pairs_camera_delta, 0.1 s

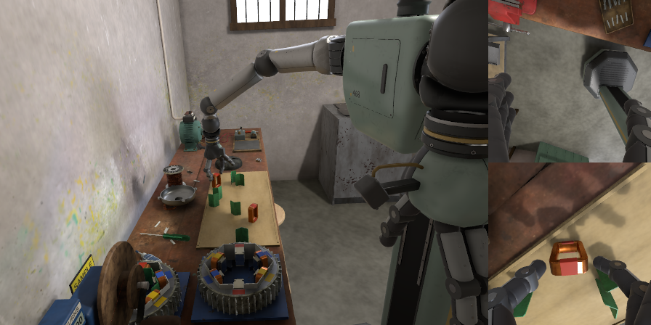R -124 51 1412, 6 91 41, 53 -38 76, 55, tips 0 -37 144, 23 103 129, 0 36 146, -23 102 129. L 197 121 339, 4 92 38, -16 -37 92, 126, tips 0 76 145, 23 -74 147, 0 -74 147, -23 -74 147. Base. Camera 649, -4 -92 -38

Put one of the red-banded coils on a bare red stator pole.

R: position x=+0 y=+1 z=-1 grip=-1 thumb thumb_x=+0 thumb_y=+0 thumb_z=+0 index index_x=+0 index_y=+0 index_z=+0 middle middle_x=+0 middle_y=+0 middle_z=+0 ring ring_x=+0 ring_y=+0 ring_z=+0 | L: position x=+0 y=+0 z=+0 | base forward=+0 left=+0 turn_left=+0.0
